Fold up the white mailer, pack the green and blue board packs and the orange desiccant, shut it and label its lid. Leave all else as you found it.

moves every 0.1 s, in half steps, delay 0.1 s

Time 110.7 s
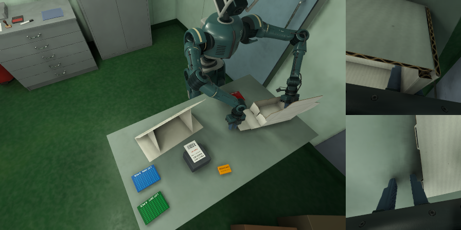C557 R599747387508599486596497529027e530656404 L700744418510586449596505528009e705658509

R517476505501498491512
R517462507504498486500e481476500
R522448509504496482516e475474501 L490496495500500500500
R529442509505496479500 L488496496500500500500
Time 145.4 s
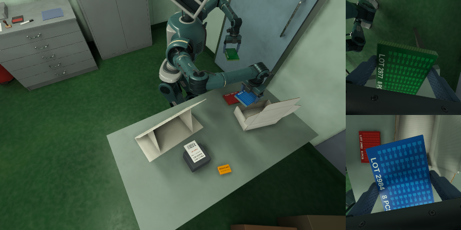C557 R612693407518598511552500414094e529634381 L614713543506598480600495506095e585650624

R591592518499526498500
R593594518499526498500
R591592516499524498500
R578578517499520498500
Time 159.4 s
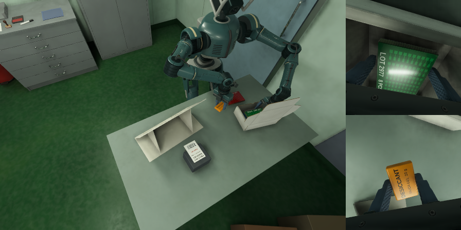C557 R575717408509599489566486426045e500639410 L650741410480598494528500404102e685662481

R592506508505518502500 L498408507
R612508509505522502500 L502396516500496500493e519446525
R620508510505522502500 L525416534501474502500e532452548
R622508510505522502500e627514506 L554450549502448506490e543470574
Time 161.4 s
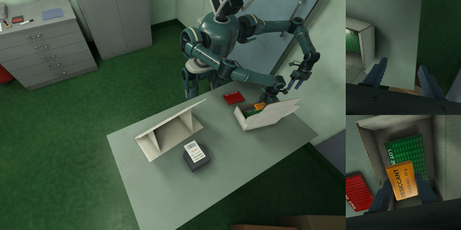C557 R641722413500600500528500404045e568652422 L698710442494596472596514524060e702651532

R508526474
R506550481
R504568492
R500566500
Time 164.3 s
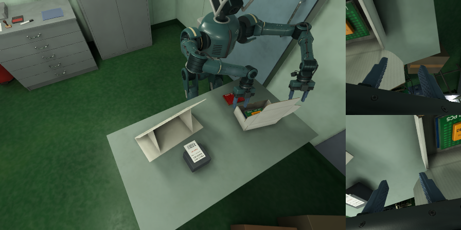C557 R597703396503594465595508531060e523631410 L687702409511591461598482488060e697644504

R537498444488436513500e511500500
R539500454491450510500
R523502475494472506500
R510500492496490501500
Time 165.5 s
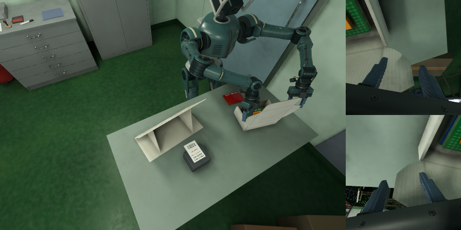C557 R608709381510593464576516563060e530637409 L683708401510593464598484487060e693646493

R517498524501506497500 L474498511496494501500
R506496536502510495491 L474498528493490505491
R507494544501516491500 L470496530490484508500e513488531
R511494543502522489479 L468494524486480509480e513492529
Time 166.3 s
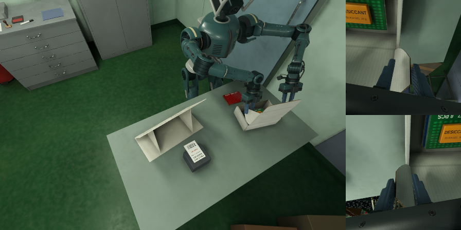C557 R612707393511593464593504538026e534635409 L674706409514588454598494518026e696645502

R528506520502532493500 L465506502490472508500
R533512516501532496482 L461514499493470505482
R522512509501520497500 L474512499496478501500
L491506499498492501500
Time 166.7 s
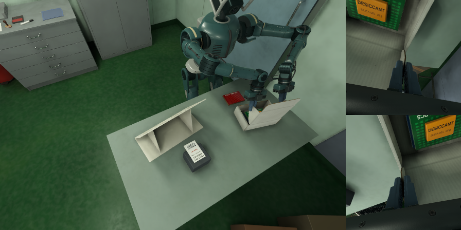C557 R617709397506593463599500517003e542636411 L667708409520585452593500537002e695646498

hold
R503504501497498499500 L500504500498502501500
R501510508486498496500 L499510509488500496500
R498518518472498493500 L496520518474500492500
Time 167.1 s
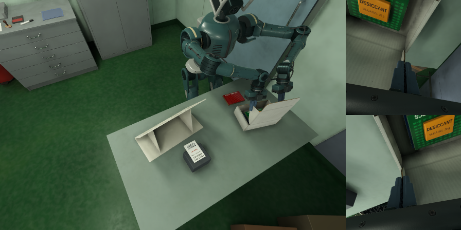C557 R617709397507591459599500516002e543636411 L667709410521583448593500538002e696647499

R494528525460496489500 L494528525462500488500
R493534528453496487500 L494534525455500486500
R494538525450498486500 L494538524452500485500
R495540523450500486500 L494540519452500485500e504568524
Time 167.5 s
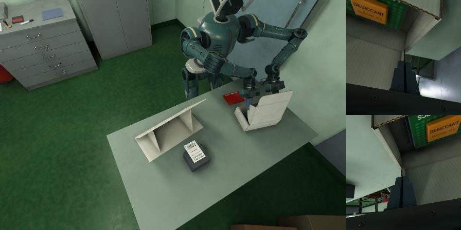C557 R616716403515571431598497517002e550637414 L665715415528559424593504537002e699659508

R497538516457498488500 L495534515459500485500e498560511
R498530511467498491514 L495526510468502488500e496544506
R498518507481498494500 L497514503483502493500e496524501
Le497508499
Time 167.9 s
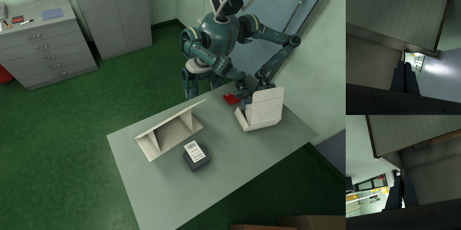C557 R615722406519550416598494519015e560644417 L664721418531536412593507536002e699669510

hold
R497498503502500499515
R485478524506502498500 L500502500501504496500
R466450548513506493510 L503502501502506493500
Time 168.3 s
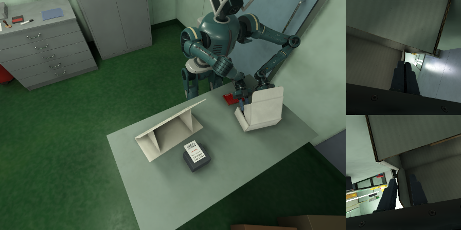C557 R614720408519551416598493518031e559643417 L664721418531536412593507535002e699669511

R446434540524512485500 L503500501504508492500
R433430515537520478505 L503500501504508492500
R432424494544528474500 L500500500502506495500
R441420485545532471503 L499500498
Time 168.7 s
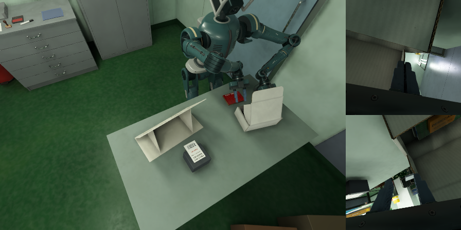C557 R601705413517567428597476501040e539632411 L665721419528535411595503531002e700668513

R470422468544542469500
R498424454542552470504
R522428443541558471500
R534430441539560471503e497492503
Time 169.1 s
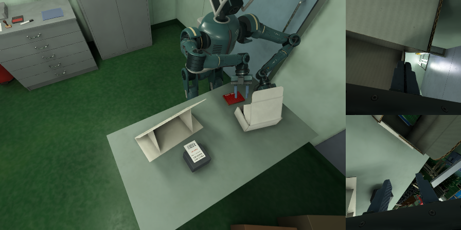C557 R600688404512584447582462458047e523629410 L665721419527536411595503530002e700668513

R549438446537560472500e525492504
R566446458535560473503
R584470481528554477500
R596492502519548483500
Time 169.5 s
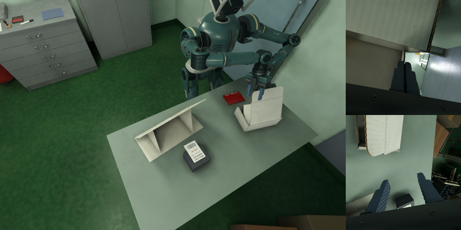C557 R613677395509594466548466419053e533629411 L665721419528536411595503531002e700668513

R591504510512538487500
R572506511507528491500
R541506507502516495500
R515502501
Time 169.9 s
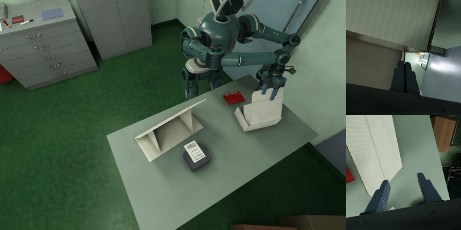C557 R628678398508595471526470408053e549631415 L665721419527536411595503530002e700668513

R501500497499500498500
hold
R498502501500498500505
R496510512
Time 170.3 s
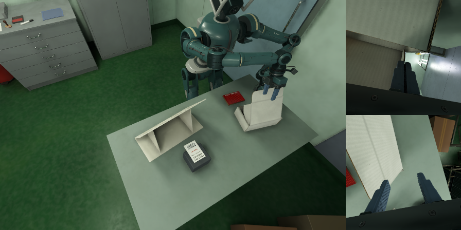C557 R629678397509595471526469409056e549631415 L665721419527536411595503531002e700668513

R492522526500500500505
R491528533
R491528533500500500508
R492528526
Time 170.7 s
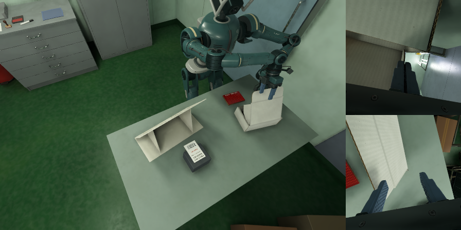C557 R627683404509595470526469409069e547632414 L665721419527536411595503530002e700668513

R495530517500500500506
R497538510498500501500
R496546508496500499500
R498554501493500498500
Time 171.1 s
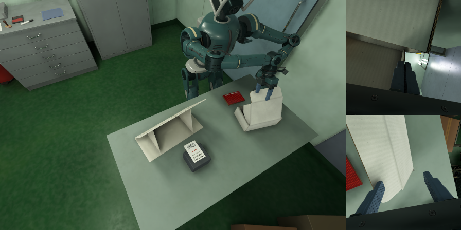C557 R626690407509595470526468409075e547634413 L665721419528535410595503530002e700668513

R501556496490500497493
R501556496489500498500
R499554498489500498481
R501548496489500498500
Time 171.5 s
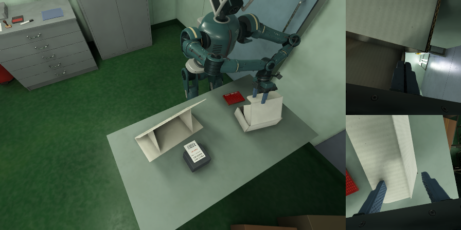C557 R626701408511593464526462411060e547638412 L665721418528535411595503531002e700668513

R504540488490500497480
R505534483490500497500
R505526479490500497479
R506516476490500497500
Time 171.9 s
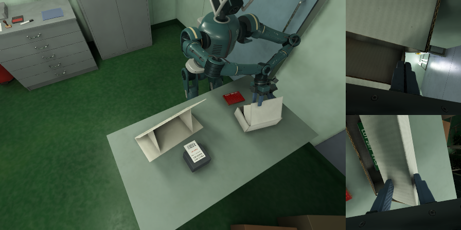C557 R627706405513589457525455414032e548641412 L665721419528536411595503531002e700668513

R505516479491500499490
R505510479493500498490
R505504479496500499490 L499500498500500500514
R503504484498500501491
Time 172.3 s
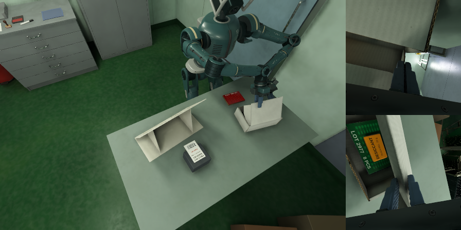C557 R628707402514587452524450417015e549641412 L665721418528535411595503531006e700668513

R501504491500500500492
R499504496500500500495 L500500500
hold
hold
R499504498500500500507
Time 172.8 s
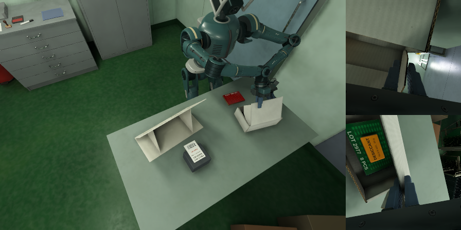C557 R628707401515586452524450417007e548641412 L665721418528536411595503531016e700668513

R499508503e505498502 L497496510500500500503
R497512510497500499514e505498502 L494492524
R494520519496500499500e505500502 L488484543
R492524524496500499512 L487478553504502499511
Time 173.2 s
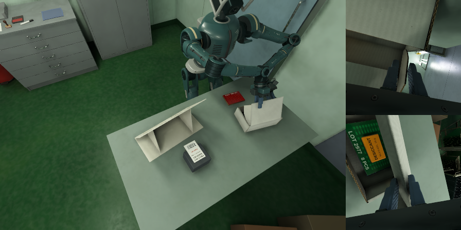C557 R627708402515586451524448418028e549641413 L664720422528536411595503531019e700668516

R490526527 L522478550518504504500
R490528527500500500505 L565478540536504513514
R492528524 L580476533542504517500
R493526522503500501500e504506501 L572478530540506516500e498446577
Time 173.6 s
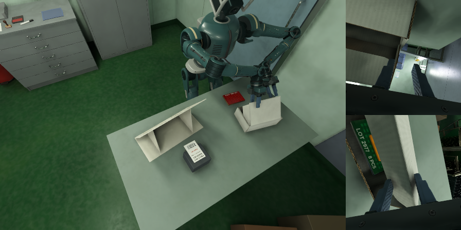C557 R626713408516585449523447419043e550642413 L672715432524552418596502529042e703658534

R494524519503500503500e506514500 L568480529539506514511
R495524517503500503500e506516500 L568478529539506514500
R495522515505500502500 L568478529540506516500
R496522514504500501503 L568480529540506516507
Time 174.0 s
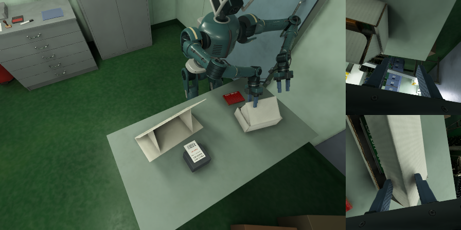C557 R625718412515586450524448418043e551645413 L687710438514575435596504526053e701651544

R496522512504500501500 L561480529537506514500e501496502
R496522512505500502513 L554480527533506514500e501496491
R495524517515500505500 L532488518522504509500
R495528521524500506515 L511494507
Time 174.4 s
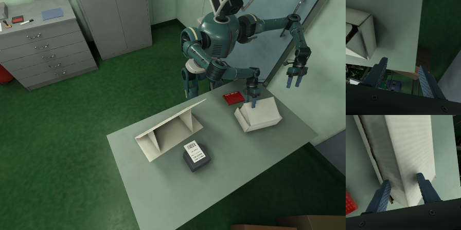C557 R624722415514588454525452416059e551647412 L700706444503589455597508524060e701650543

R493532522529500509500 L500502500
R493532522531500508507
R495530517531500508500
R496526512526500508500
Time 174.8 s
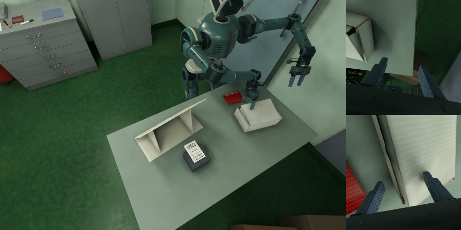C557 R622728419509596473527471408076e550653411 L700705444503590457597508524060e702650542

R498520507517500505500
R499514504510500503500
R501510502
R500502500500500500474
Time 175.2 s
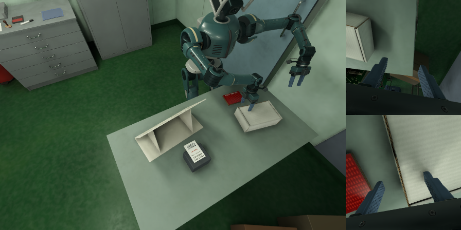C557 R622732421505598483527483405075e550656411 L700706444503590457597508524060e702650542

R499462504493500498500
R497422510488500496500
R498430505
R498472501496500499500
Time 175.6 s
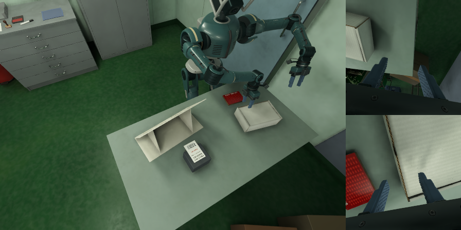C557 R622721422507597478527477407050e548649411 L700706444503590457597508524060e702650542

hold
hold
R480498480500498500503
R455494459500496500509
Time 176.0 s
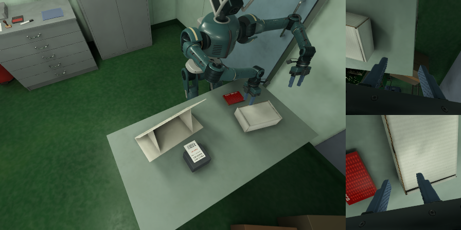C557 R621720421507597477528476407050e547648411 L700706444503590457597508524060e702650542

R433492437502496499500
R421492426503494501505
R418494419503494501500e404490486
R419494416503494501506
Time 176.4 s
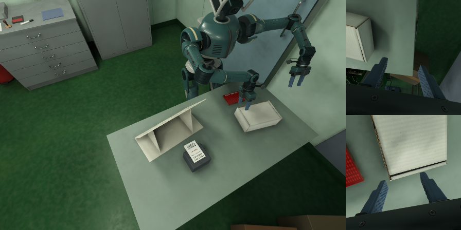C557 R607718407508597478531477408064e528647406 L700706444503590457597508524060e702650542

R424494410501494502500
R428496407501492502505
R436496404501492502500
R439498401503494501506
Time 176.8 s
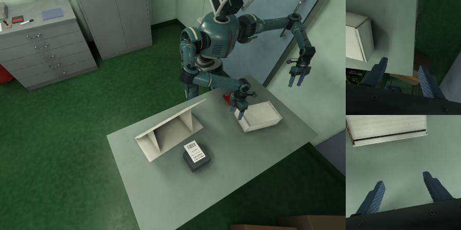C557 R591717388508598480536478409075e512647407 L700706444503590457597508524060e702650542

R441500400503494501500
R441500400501494502505
R434500405501492502500
R428500411500492500506
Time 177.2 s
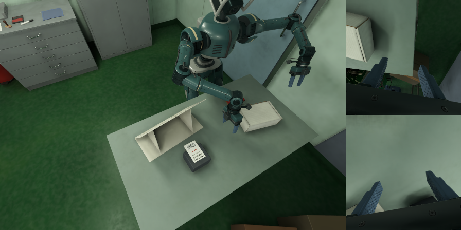C557 R578717367508598482540480411086e505650407 L700706444503590457597508524060e702650542

R416500419500492500500
R409500428501492502506e470504506
R401500438503492501500e465504510
R398500445501494502505e465502510
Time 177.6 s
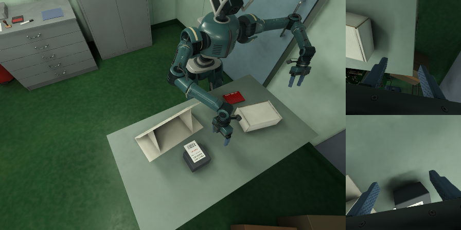C557 R560717350509598483546481413098e498651409 L700705444503590457597508524060e702650542

R393500451501494502500
R398498453500492500503
R412502461502494499500
R432502469501496502500
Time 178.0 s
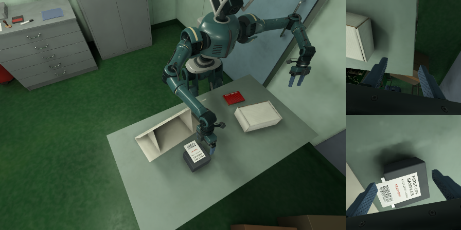C557 R537717339510598485550482415106e492653411 L700705444503590457597508524060e702650542

R462500484501498502500
hold
R500500500
hold
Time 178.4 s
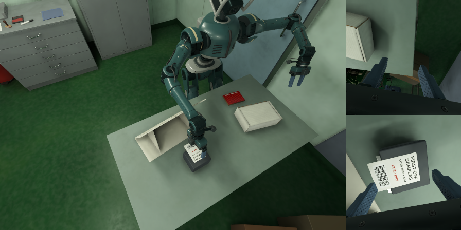C557 R531718336509598485551483416106e492654411 L700706444503590457597508524060e702650542

R499504503
R488524519496502499500
R478544533493506498500
R483550525
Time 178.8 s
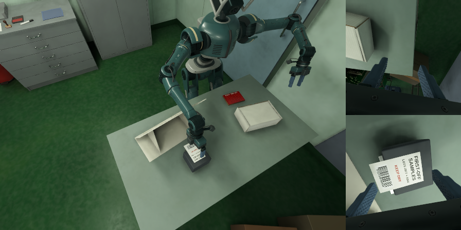C557 R528722340509598482550480415106e486655414 L700706444503590457597508524060e702650542

R498544505499502498500
R506536494
R506528492
R504514492
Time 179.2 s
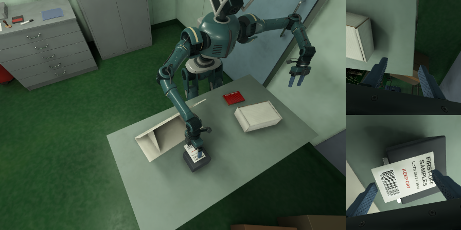C557 R528730340510598482549479415106e487658413 L700706444503590457597508524060e702650542

R507504491
R507498489
R504496492
R504492492
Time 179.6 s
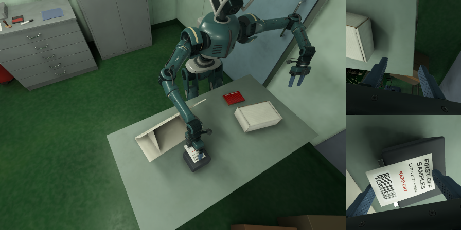C557 R529731339510598483549480415106e489659412 L700706444503590457597508524060e702650542

R504486492
R505484490
R506484487
R509484484
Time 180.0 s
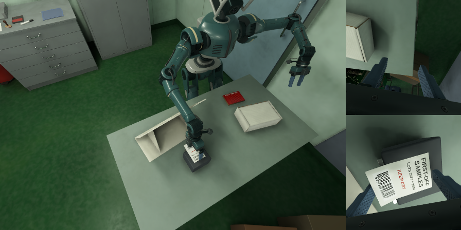C557 R530728338510598483549480415106e490658412 L700705444503590457597508524060e702650542

R507486489
R504490494
hold
hold
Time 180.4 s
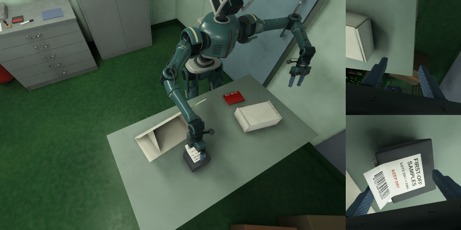C557 R531726336510598482549480415106e491657411 L700706444503590457597508524060e702650542

R498492501
R497488503500500500485
R498490505
R496498506503500501471
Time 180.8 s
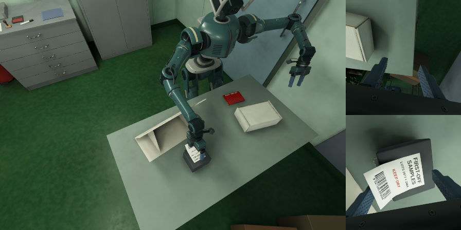C557 R530724337510598482549479415096e490656412 L700706444503590457597508524060e702650542

R496502508505500502500
R496502508505500502474
R494500508
R494500508500500500477
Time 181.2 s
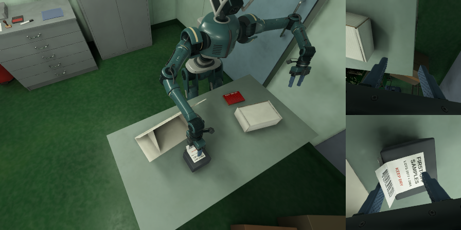C557 R529724338509598485549483415061e490656412 L700706444503590457597508524060e702650542

R493502511501500502500
R493502511503500503479
R493502511505500502500
R493502511504500501479
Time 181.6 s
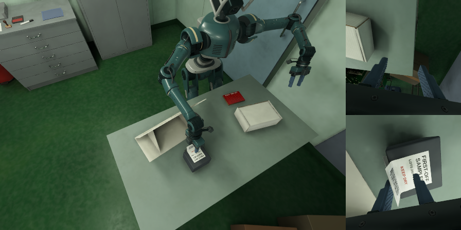C557 R528725341507599487549485414031e488656413 L700706444503590457597508524060e702650542

R493502511503500501500
R495502510501500502477
R496502508500500500500
hold
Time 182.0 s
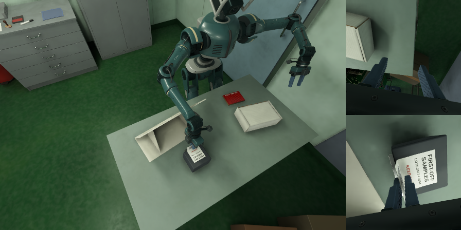C557 R527725343507599488549486414000e487656413 L700706444503590457597508524060e702650542

R500500500
R500496500
R501484497
R504474494
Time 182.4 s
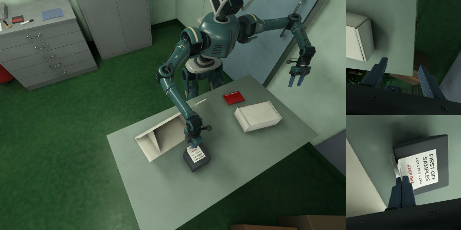C557 R527724343507599488549486414000e486656414 L700706444503590457597508524060e702650542

R507456489
R509442488
R510428486e517468494
R512420485
